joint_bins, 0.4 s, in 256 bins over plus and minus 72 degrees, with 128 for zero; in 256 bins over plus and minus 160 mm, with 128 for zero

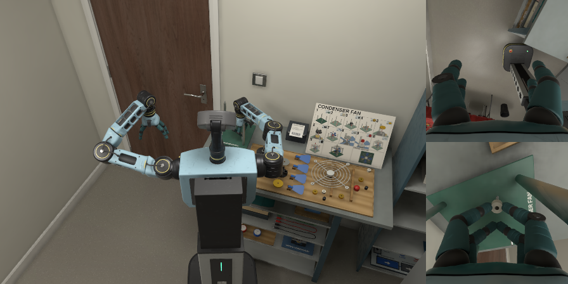R joints 80 15 -82 48 -102 84 71, 621 -135 63, 5 1 -100, -79 62 -3, 13, tips 19 -15 130, 19 15 130, -19 5 127, -19 -7 128. L joints 122 80 -87 121 -66 116 -43, 339 323 313, 0 0 -100, 0 -100 0, 112, tips 19 66 131, 19 -66 131, -19 -66 131, -19 66 131. Torso joints 732. Base. Camera -943 -9 1457, 73 2 -69, -1 -100 -4

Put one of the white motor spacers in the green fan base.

127 128 128 127 128 127 127 0 128 128 128 128 128 128 128 128 128 128 128 128 128 128 128 128 128 128 128 255 128 128 128 128 128 128 128 128 128 128 128 128 128 128 128 128
